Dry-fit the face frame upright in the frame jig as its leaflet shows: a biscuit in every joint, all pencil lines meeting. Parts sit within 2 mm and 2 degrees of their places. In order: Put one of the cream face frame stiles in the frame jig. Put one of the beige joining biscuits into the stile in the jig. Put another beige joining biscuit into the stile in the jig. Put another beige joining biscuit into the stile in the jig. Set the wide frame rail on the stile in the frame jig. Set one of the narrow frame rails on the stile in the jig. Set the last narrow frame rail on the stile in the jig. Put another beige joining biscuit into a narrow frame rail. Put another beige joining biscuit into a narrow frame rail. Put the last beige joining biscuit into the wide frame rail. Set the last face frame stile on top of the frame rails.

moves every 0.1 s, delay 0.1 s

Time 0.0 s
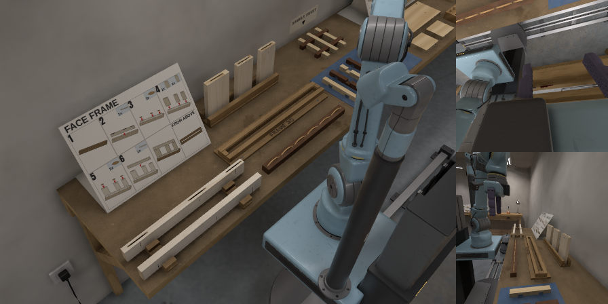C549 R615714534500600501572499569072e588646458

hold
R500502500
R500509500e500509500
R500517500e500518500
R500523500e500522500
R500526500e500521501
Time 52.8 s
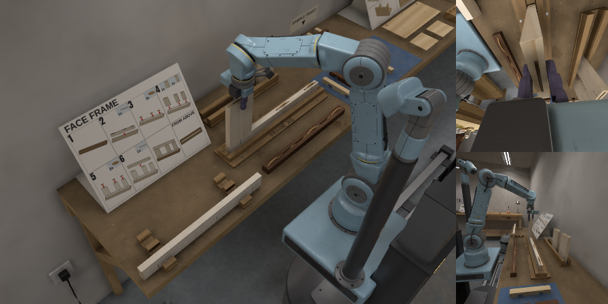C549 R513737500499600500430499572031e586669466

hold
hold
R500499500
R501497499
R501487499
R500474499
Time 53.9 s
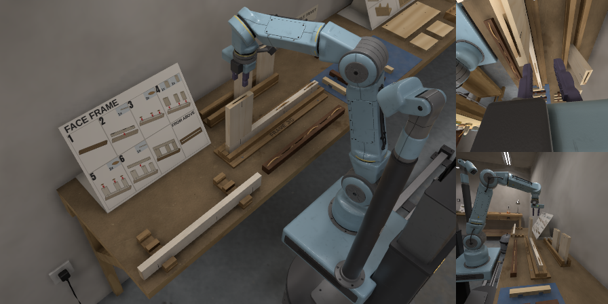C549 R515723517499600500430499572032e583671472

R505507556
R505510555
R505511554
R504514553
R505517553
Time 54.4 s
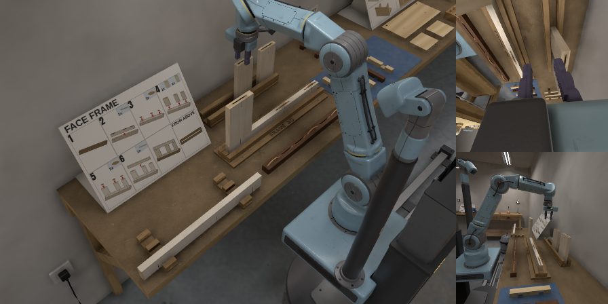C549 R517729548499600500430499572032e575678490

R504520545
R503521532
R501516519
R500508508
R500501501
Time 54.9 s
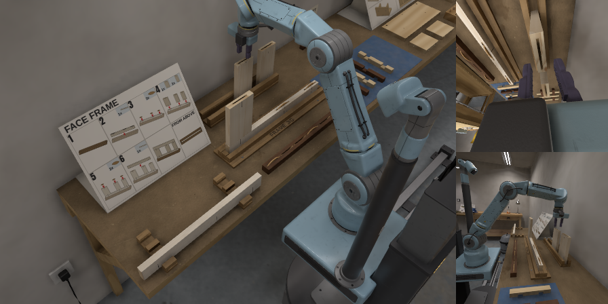C549 R519738563499600500430499572032e572685501

hold
hold
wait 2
R500499499
hold
hold
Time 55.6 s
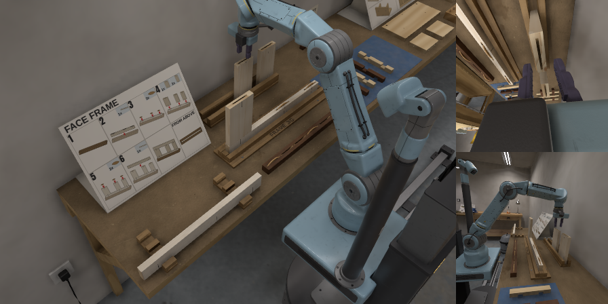C549 R519737563499600500430499572032e572685500

hold
R499510500
R499520500
R499524500
R500521500
R499516501
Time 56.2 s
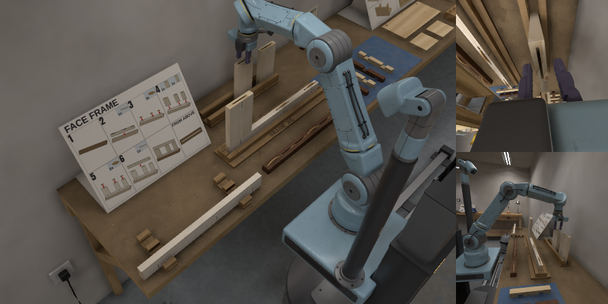C549 R518745563499600500430499572032e572686501

R499511502
R499506501
hold
hold
R500500500500500499468
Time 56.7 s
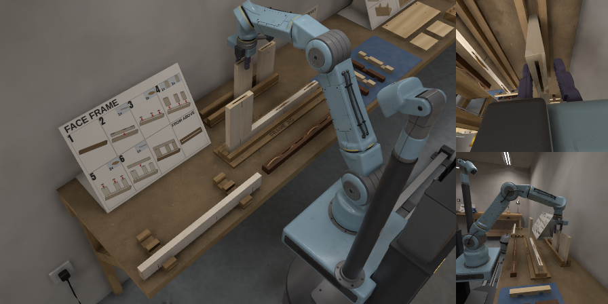C549 R518750563499600500430499572032e571686502

hold
hold
hold
hold
hold
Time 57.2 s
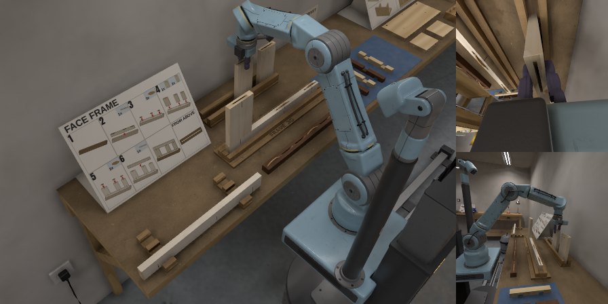C549 R518750564500600500430500572018e571687502

R500497500
R500486500
R501473499
R509465493
R518465486
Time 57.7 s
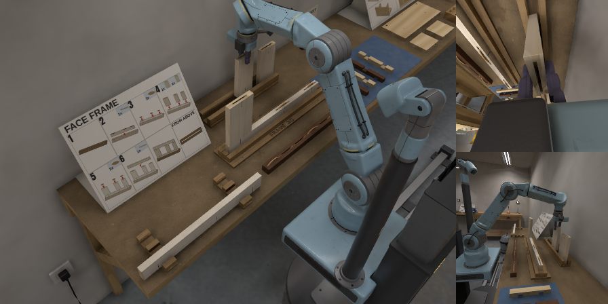C549 R519740562500600500430500572018e572685500

R528471479
R535482475
R539488472
R539492470
R539497471
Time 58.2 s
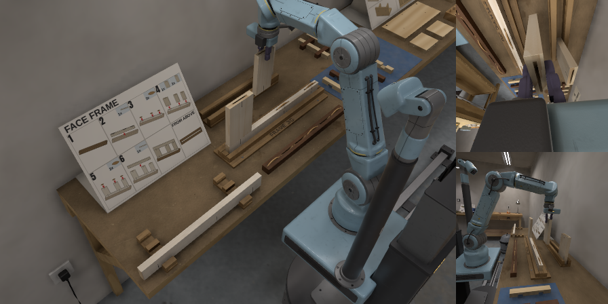C549 R538730548500600501430499572018e587673483

R537500472
R530505478
R521508484
R511506492
hold
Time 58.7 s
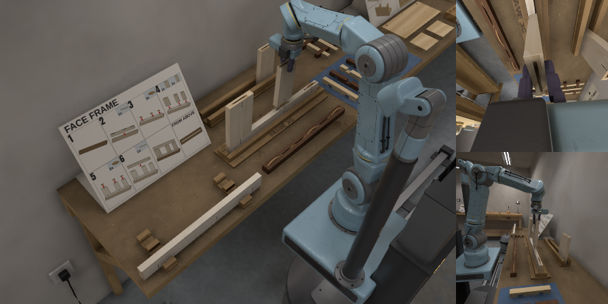C549 R552732538500600501430500572018e596668470

hold
hold
R500504500
R500508500
R500508500
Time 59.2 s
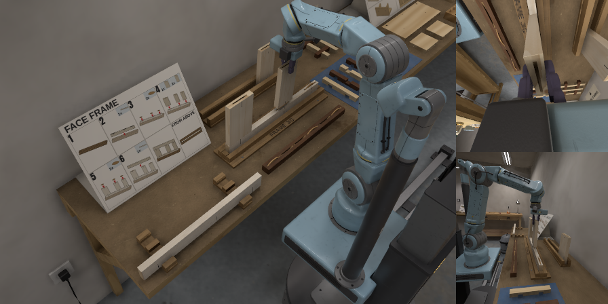C549 R552734538500600500430500572018e596668470

R500507500
R500507499
R500506500500500501500
hold
R500501500
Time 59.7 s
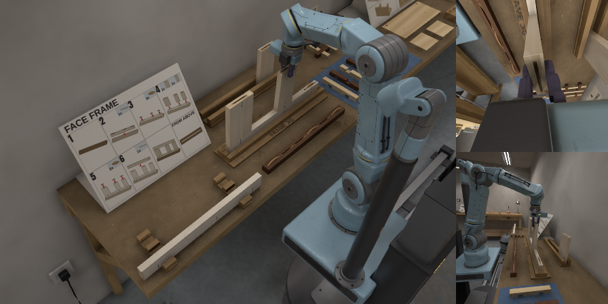C549 R552737538499600500430499572018e596668470

hold
hold
R500502500500500500514
hold
hold
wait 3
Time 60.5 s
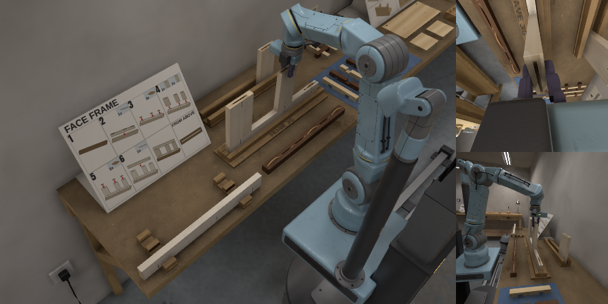C549 R552737538499600501430499572019e596668470

hold
hold
R500498500
R501496499
R501488499
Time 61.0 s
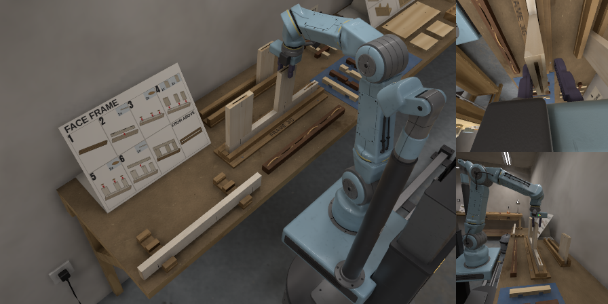C549 R552737538499600501430499572032e596668470

R501476499
R497470510
R492473527
R488484542
R487497549
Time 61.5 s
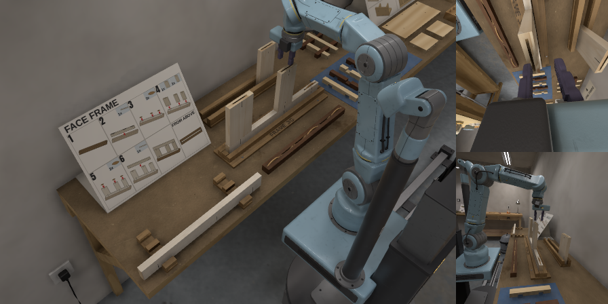C549 R550724545499600501430499572032e593670477

R486506552
R486512552
R487516550
R487521549
R489523541
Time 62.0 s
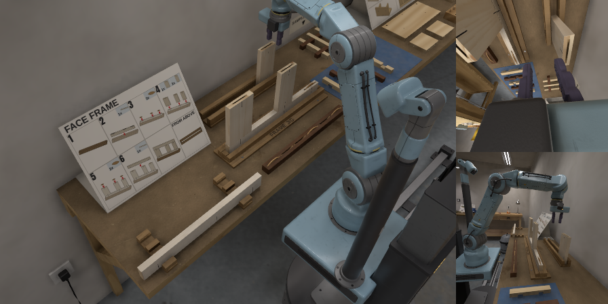C549 R543729572500600500430500572032e582683503

R492524529
R496518517
R498509507
hold
hold
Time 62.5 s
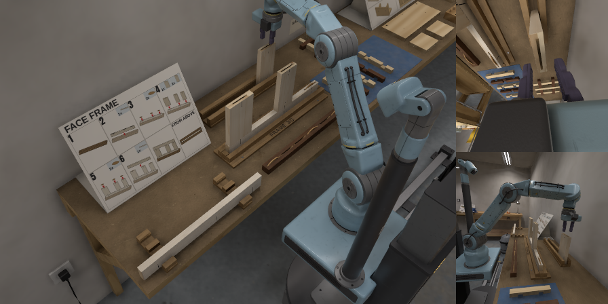C549 R540738583500600500430499572032e578690511

hold
R500510500
R500519500e497500499
R499523501
R498521501
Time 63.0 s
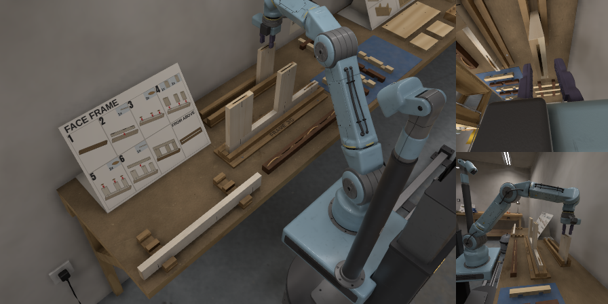C549 R540744584500600500430499572032e578690511

R499517501
R499511501
R499505501
hold
hold
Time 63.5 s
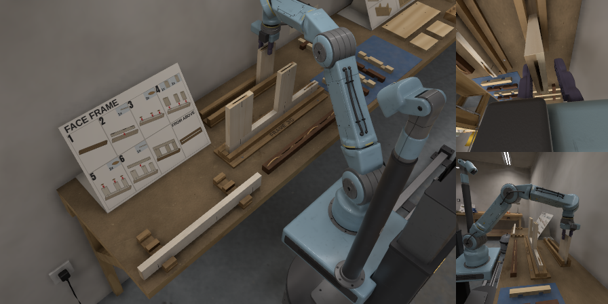C549 R539750584499600501430499572032e577691512

hold
R500500500500500500468
hold
hold
hold
hold
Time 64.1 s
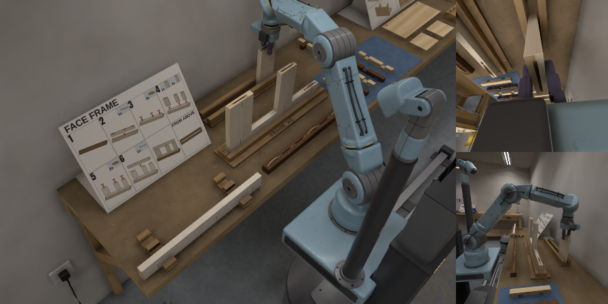C549 R539750584499600501430499572019e577691512

hold
R500492500
R500479500
R507469496
R520467490
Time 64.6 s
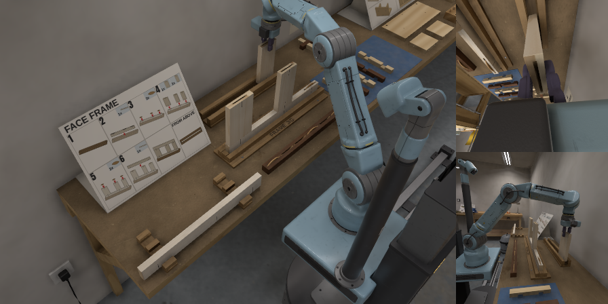C549 R540742584499600501430499572018e578689510

R533470485
R539477481
R542484479
R544487478
R545491478
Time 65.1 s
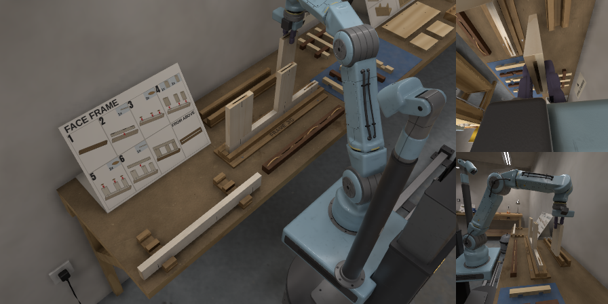C549 R562730573499600501430499572018e591678496

R545495478
R538501481
R528508486
R517510492
R507505497
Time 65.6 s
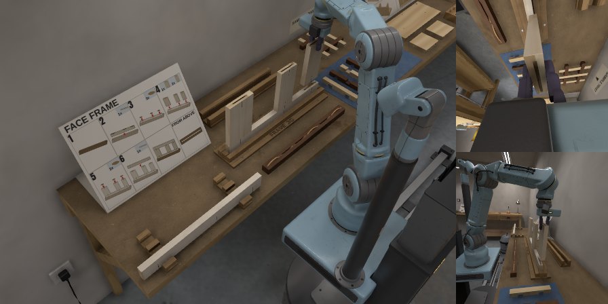C549 R580732564500600501430499572018e599672485

hold
hold
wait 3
R500500501
hold
hold
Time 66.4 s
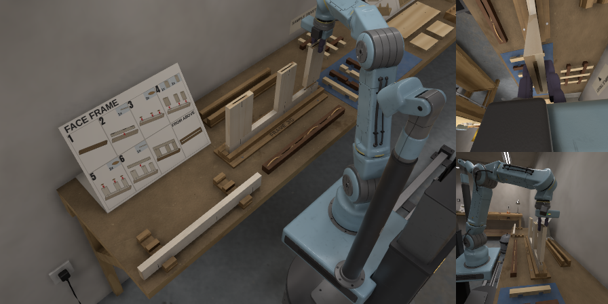C549 R580732565500600501430499572018e599672485

hold
R500501500
R500503499
R501504499
R500505500
R500507500
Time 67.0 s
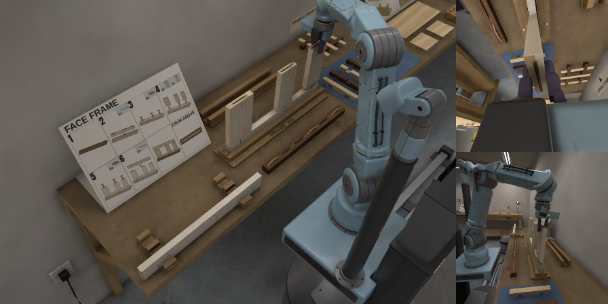C549 R580734564500600501430499572018e599672485

R500507500
R500506500
R500506500
hold
hold
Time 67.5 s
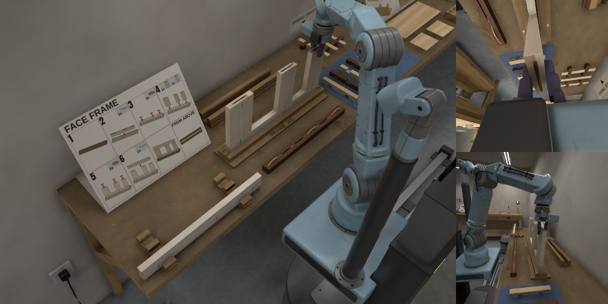C549 R580737564500600501430499572018e599672486

hold
R500502500500500500510
R500502500500500500509
hold
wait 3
R500498500
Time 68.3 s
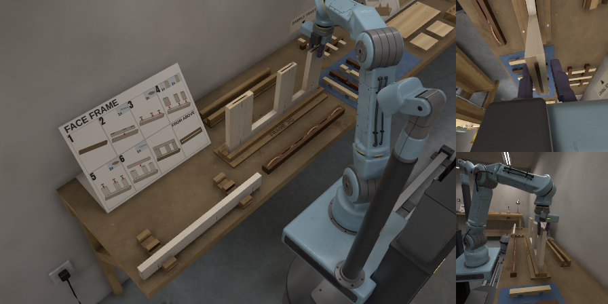C549 R580737564500600501430499572027e599672486

R501496499
R501489499
R501478499
R505470495
R513469485
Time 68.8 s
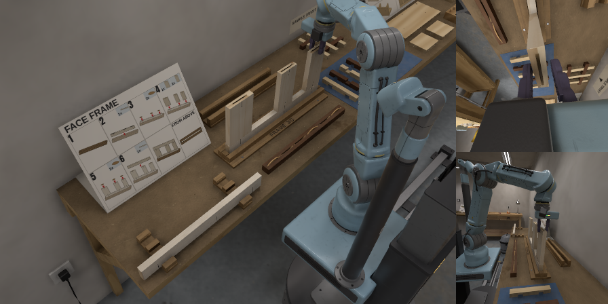C549 R581730564499600501430499572027e599671483

R522481476
R527501470
R527520470
R524532474
R519540479
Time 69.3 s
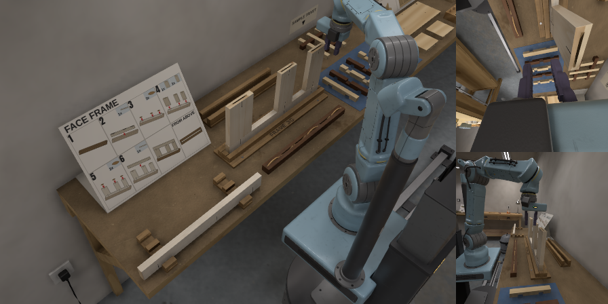C549 R593729550499600501430499572027e604667468

R514544484
R512546487
R509547490
R506548493
R504548496
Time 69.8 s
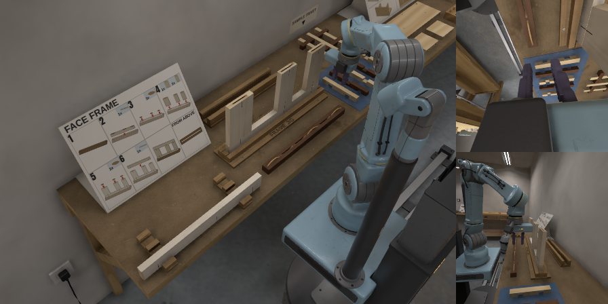C549 R600755542500600501431499572027e605668470

R503544497
R501537498
R500525499
R500511500
hold
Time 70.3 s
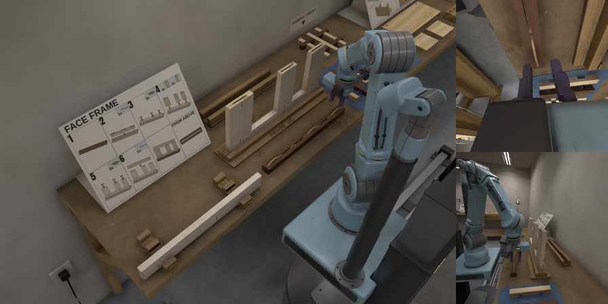C549 R601774541500600501431499572027e604670479

hold
R500508500
R499516500
R499517501
R499512502
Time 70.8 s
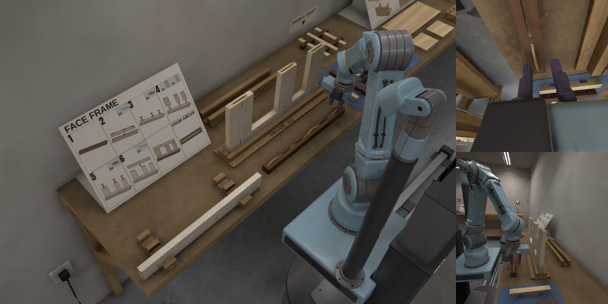C549 R601779541500600501431499572027e603671483

R499506501
hold
hold
hold
R500500500500500500473
hold
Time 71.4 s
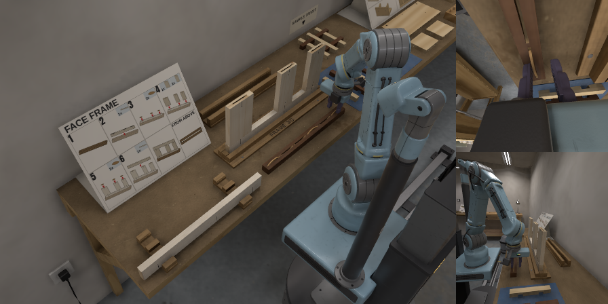C549 R601781542500600501431499572027e603671484

hold
hold
hold
hold
hold
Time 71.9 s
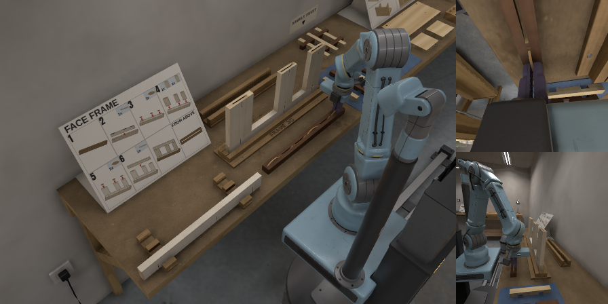C549 R600781542500600501430499572003e603671484

hold
R501491499
R501476500
R500460501
R498451502
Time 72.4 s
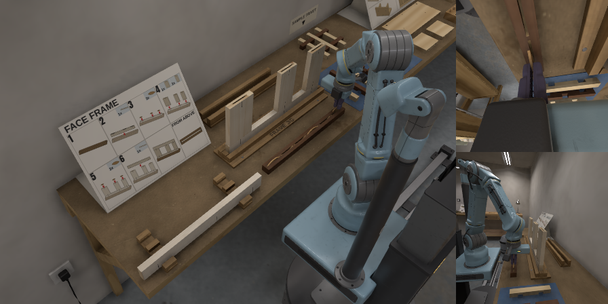C549 R601771542500600501431499572002e604669478

R496447504
R494446507
R490447511
R487448514
R484451518
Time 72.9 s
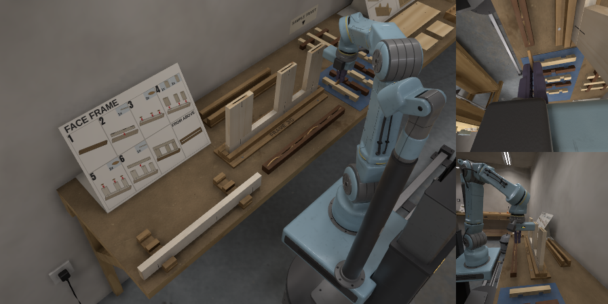C549 R596742546500600501430499572002e604667468

R480455523
R475462528
R471471533
R470483533
R474498528
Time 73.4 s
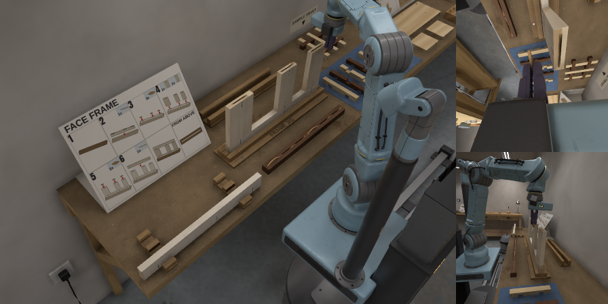C549 R583723561500600501431499572002e600671481

R484505518
R493503508500500500500
hold
hold
R500501500
R500503500
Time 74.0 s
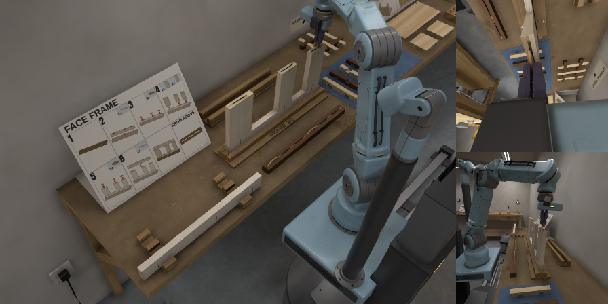C549 R578724566500600501430499572002e598672486

R500507500
R500509500
R500509500
R500508500
R500507500
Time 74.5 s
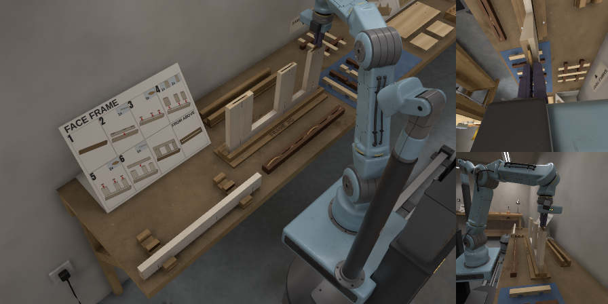C549 R578728566500600501431499572002e598672486

R500505500
hold
R500502500
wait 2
R500502500500500500510
R500502500500500500508
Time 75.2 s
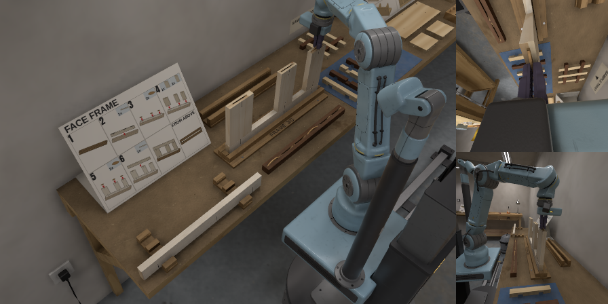C549 R578730566499600501431499572005e598672486

hold
hold
R500499500
R501497499
R501490495
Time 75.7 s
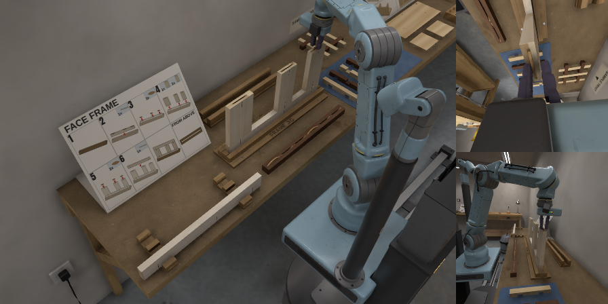C549 R579729566500600501430499572014e598672486

R500482489
R499482476
R498490461
R498501451
R498511450
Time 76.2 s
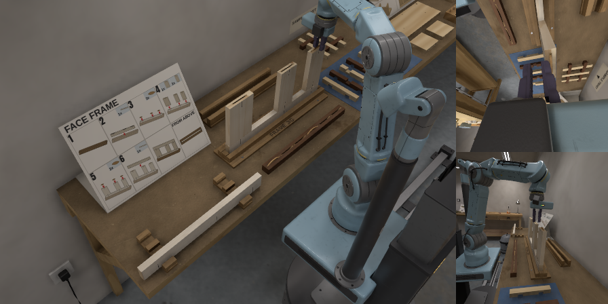C549 R578724550499600501430499572014e601668471

R498520452
R498527456
R498534461
R499540467
R499543473
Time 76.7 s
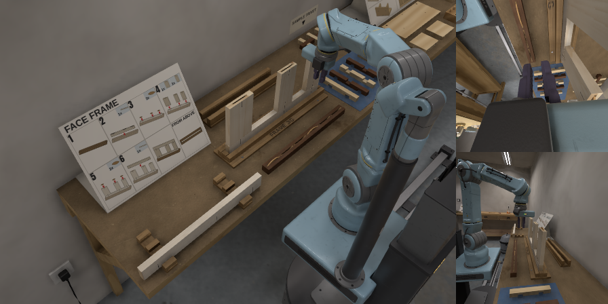C549 R577740527499600501431499572014e605666453

R499547478
R499548484
R500551488
R500547492
R500540496
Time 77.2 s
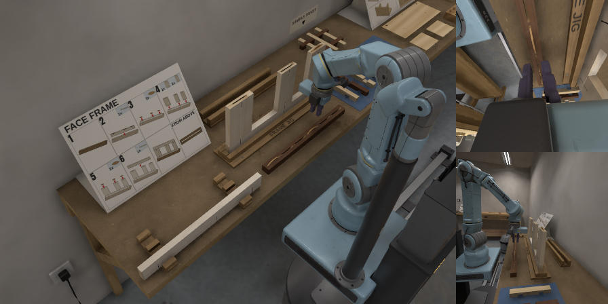C549 R577767518500600500431499572014e603666459

R500527499
R500511500
hold
hold
R499509500
